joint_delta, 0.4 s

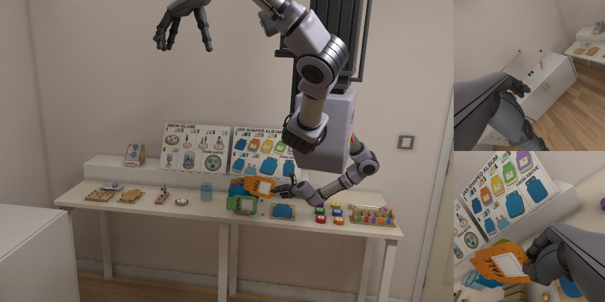R joints -43 26 94 -77 -38 -148, 293 -467 1003, 94 2 -34, -6 -98 -21, 0, tips 15 43 122, 21 54 124, 5 53 123, -12 43 56, -28 40 51. L joints 25 136 69 -43 93 166, 293 484 1753, 0 0 -100, -100 0 0, 96, tips 15 12 123, 26 -105 124, 5 -106 125, -16 -106 122, -40 -102 103. Torso joints 754. Base. Camera -166 1358 1783, 35 -89 -29, -93 -37 2

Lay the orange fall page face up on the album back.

R452472577578449572500t504527486i499487494m500490494r500500500l500500500 L499501499500500499500 B500500500
